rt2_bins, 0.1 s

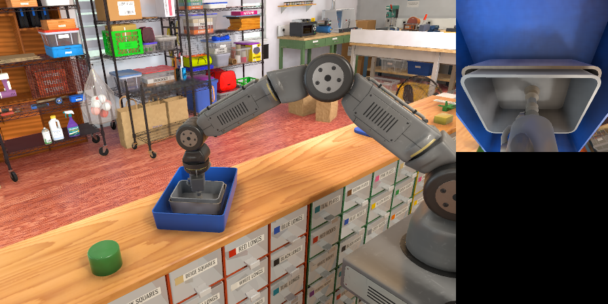R 545 324 10, 0 0 -100, -51 -86 0, 40. Camera -187 726 510, 76 -52 -39, -58 -81 -4

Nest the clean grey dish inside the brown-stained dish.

0 128 128 137 128 128 128 0
